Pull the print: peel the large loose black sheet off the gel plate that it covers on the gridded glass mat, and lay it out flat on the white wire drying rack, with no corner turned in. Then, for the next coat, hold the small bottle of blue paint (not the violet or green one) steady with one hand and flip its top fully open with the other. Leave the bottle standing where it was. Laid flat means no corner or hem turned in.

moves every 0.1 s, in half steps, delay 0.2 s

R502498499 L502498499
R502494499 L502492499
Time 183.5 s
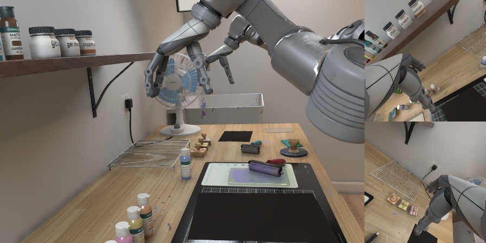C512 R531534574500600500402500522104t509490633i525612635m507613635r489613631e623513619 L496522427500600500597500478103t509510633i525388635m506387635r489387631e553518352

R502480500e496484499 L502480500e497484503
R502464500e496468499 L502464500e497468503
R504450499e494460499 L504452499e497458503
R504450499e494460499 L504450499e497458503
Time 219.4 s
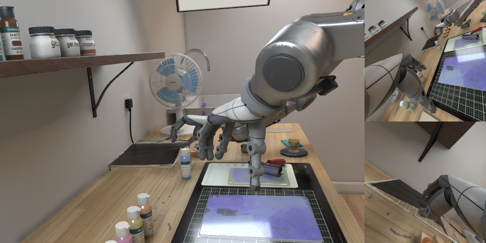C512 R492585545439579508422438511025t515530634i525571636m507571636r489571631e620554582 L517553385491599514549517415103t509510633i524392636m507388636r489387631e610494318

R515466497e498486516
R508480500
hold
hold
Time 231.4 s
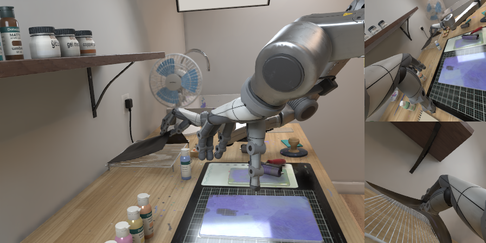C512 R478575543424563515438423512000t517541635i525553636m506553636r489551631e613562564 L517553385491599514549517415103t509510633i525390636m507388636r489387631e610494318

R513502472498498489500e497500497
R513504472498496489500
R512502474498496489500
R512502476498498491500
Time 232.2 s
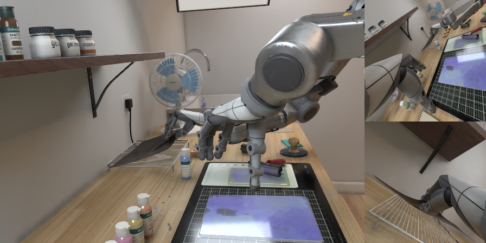C512 R482577532432573510428431511000t517541635i525553636m506553636r489551631e613563563 L517553385491599514549517415103t509510633i525390636m507388636r489387631e610494318

hold
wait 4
R501498504
R500498510
R498500518500498500500
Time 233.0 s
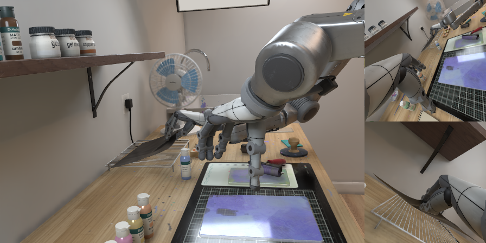C512 R482577532432573510428432511000t517541635i525553636m506553636r489551631e613563563 L517553385491599514549517415103t509510633i525390636m507388636r489387631e610494318

R496502524500496500500
R495502530500496500500
R493502529500494500500
R493502527
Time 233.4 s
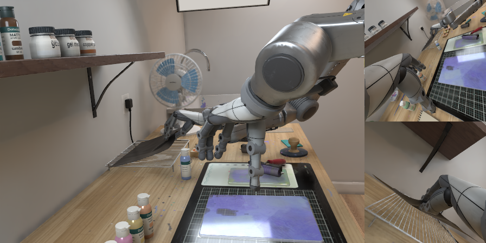C512 R481578537432573509428432509000t517541635i525553636m506553636r489551631e613561566 L517553385491599514549517415103t509510633i525390636m507388636r489387631e610494318

R495504530500496500500
R497504528
R498506526498498500500
R496508524499498498500e493490513
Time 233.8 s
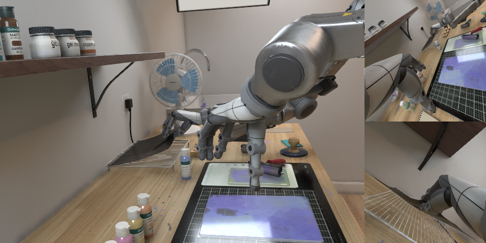C512 R479579542432573507427432507000t517541635i525553636m506553636r489551631e613560568 L517553385491599514549517415103t509510633i525390636m507388636r489387631e610494318

R497510522e493490513
R500514516501498496500e494494507
R503518511499500494500e497496505
R507518506499500494500e495494505
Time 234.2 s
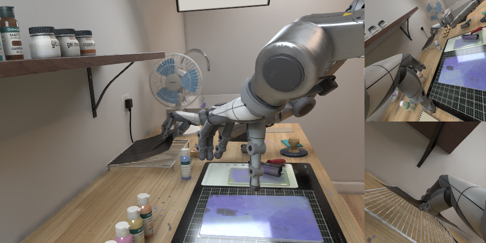C512 R478582547434575505426433506000t517541635i525553636m506553636r489551631e613558571 L517553385491599514549517415103t509510633i525390636m507388636r489387631e610494318

R508520502500500492500e497494505
R508516502499500494500
R506508501499500496500
R504502501
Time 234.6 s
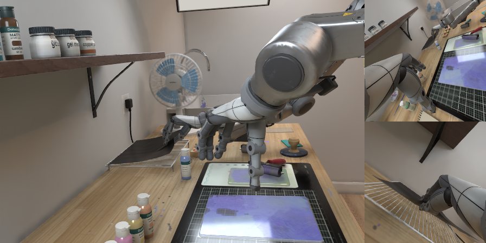C512 R479586547437578505423437506000t517541635i525554636m506553636r489551631e613558572 L517553385491599514549517415103t509510633i525390636m507388636r489387631e610494318

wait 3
Rt501507498
Rt500503498i500502500m500502499r500505500
Rt499495499i500511501m500511500r500515501
Rt498490499i500515500m500513500r500517500
